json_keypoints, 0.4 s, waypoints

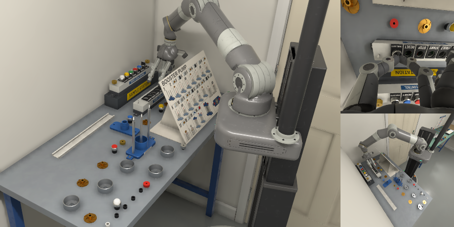R 464 -565 959, 4 7 -100, 32 94 8, 0, tips 0 -6 173, 30 117 162, 0 12 177, -30 117 162. Base. Camera 141 1292 1903, 13 -84 -53, -98 -19 6
{"arm": {"points": [458.5, -572.9, 1078.7, 460.4, -574.5, 958.3, 466.8, -555.6, 959.9], "thumb": [0.0, -5.9, 173.2], "index": [30.3, 117.3, 162.5], "middle": [0.0, 11.8, 176.8], "ring": [-30.3, 117.5, 162.4]}, "base": [0.0, 0.0, 0.000]}

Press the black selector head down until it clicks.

{"arm": {"points": [459.9, -569.3, 1054.6, 459.9, -570.2, 934.2, 466.3, -551.3, 935.7], "thumb": [0.0, -5.5, 174.1], "index": [30.3, 117.4, 162.4], "middle": [0.0, 1.6, 175.3], "ring": [-30.3, 117.6, 162.3]}, "base": [-0.2, 0.0, -0.001]}
